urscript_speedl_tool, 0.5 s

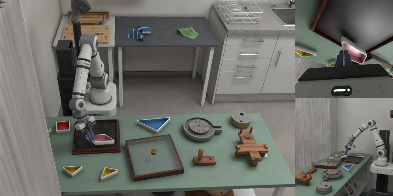R -274 1334 1333, 34 90 -27, 63 0 78, 4. Base. Camera 1419, 2 61 79, 100 -3 0

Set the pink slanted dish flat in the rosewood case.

speedl(in_tool([-0.001, 0.010, 0.014, -0.02, -0.01, 0.04]), a=5)
rq_move(255)
set_base([0.000, 0.000, 0.000])
